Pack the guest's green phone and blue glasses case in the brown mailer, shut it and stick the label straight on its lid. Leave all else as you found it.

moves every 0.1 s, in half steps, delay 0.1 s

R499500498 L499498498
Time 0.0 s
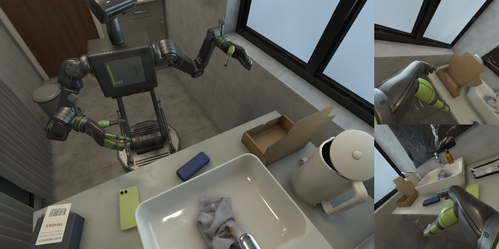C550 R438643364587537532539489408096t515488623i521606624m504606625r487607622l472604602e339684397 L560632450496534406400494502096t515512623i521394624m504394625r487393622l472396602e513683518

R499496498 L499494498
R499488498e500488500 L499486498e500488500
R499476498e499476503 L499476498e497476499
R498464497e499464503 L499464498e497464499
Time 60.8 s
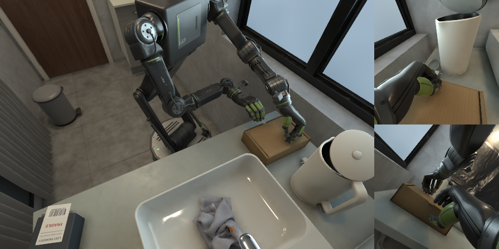C550 R578665397540565435533424444024t516532622i521569625m504572625r488572622l473574609e482654406 L600660361484586452412510546000t515457624i521446626m504449625r488445621l473446609e576629472

R453464502521500488500t499486503i500505501m500501501 L497520509
R449458486527502487500e456502474
R454456475530502484500e461498471 L498500508r499500500
R464456471532502486500 L499474513502496503500
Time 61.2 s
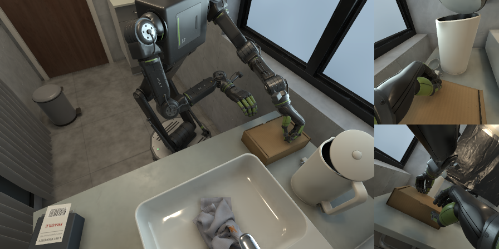C550 R569657397546571447526432432030t515526624i521570625m504571625r488572622l473574609e473655401 L600660361485586452412510546000t515457624i521446626m504449625r488443621l473446609e576629473

R472456468532502486500 L497450528493488504500
R476454468532502483500 L495434549486482504500r501500500
R479454466532500483500 L491438566484476508500
R483454463530500484500 L491438573482472509500
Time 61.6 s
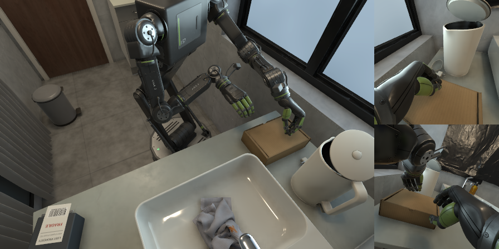C550 R563649391554576465519448417033t515523624i521571625m504571625r488572622l473574609e467654397 L599650369487583446407509536000t515457624i521446626m504449625r488444621l473446609e578633481

R489456462530502484500e490490478 L491442576481470508500e503528551
R494456458530502484500e497488478 L491442576481470508500e500524546
R498456458532502483500e501490480 L491440576480470509500e494522538
R500458457532502483500 L489440577481470511500e492522532
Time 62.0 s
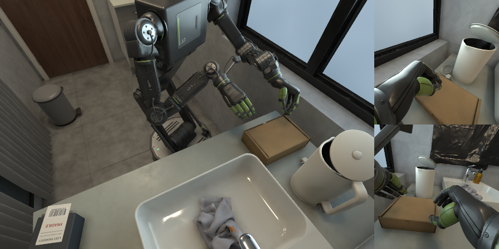C550 R561639383563575483513467406033t515523624i521571625m504571625r488572622l473574609e465652393 L597638385495574433401506514000t515457624i521446626m504449625r488444621l473446609e577639491

R508456454530502484500 L489440577482468509500e490518524
R517458450530502484500 L490444572483470507500e490514517
R524460450530502484500 L494464545489482505500
R526466456525502488500
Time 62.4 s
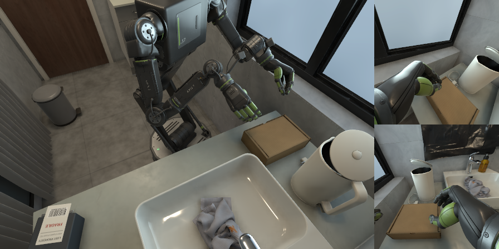C550 R564630373572569500509489401033t515523624i521571625m504571625r488572622l473574609e469649389 L596626400507565424400501492000t515457624i521446626m504449625r488444621l473446609e575642495

R519476471516500492500
R509488484508500494500
R502494496 L497496502
hold
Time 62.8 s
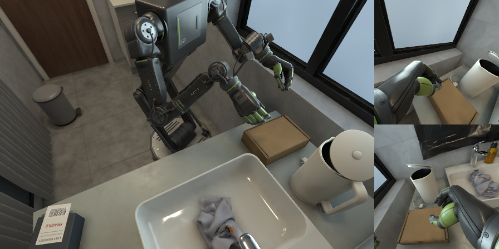C550 R568626367576564507509500400033t515523624i521571625m504571625r488572622l473574609e472648388 L596626400507565424400500491000t515457624i521446626m504449625r488444621l473446609e576642495

hold
R498498501
hold
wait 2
R497498499 L498496501
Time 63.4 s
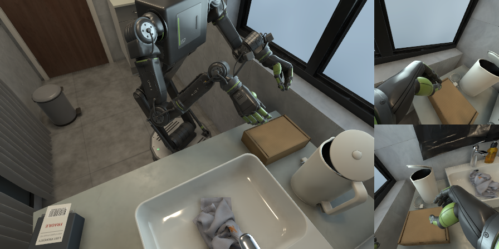C550 R568626367576564507509500400033t515523624i521571625m504571625r488572622l473574609e473648388 L596626400507564424400500491000t515457624i521446626m504449625r488444621l473446609e576642495

hold
R498498501
hold
L498498501
B499497496
B496487484
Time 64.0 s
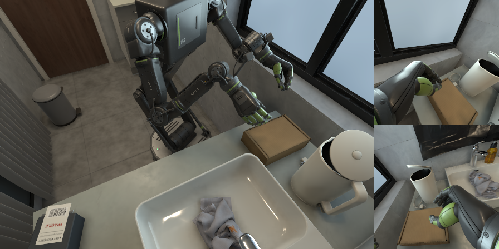C550 R568626367576564507509500400033t515523624i521571625m504571625r488572622l473574609e472648388 L596626400507564424400500491000t515457624i521446626m504449625r488444621l473446609e575642494

B491474468
B487461452
B483452440
B481447434
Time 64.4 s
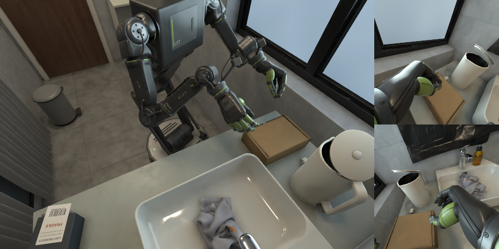C550 R544626352576565498498500400033t515523624i521571625m504571625r488572622l473574609e445648382 L576626382498564423400500503000t515457624i521446626m504449625r488444621l473446609e562642473

B480447433
B482451437
B485457445
B489467458
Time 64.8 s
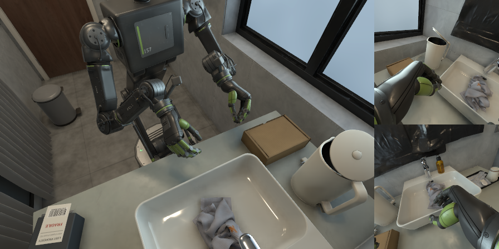C550 R495626331575564483478500402033t515523624i521571625m504571625r488572622l473574609e408648380 L531625354483565425402500522000t515457624i521446626m504449625r488444621l473446609e540642448

B493479474
B497492490
L508500504498500501500
hold
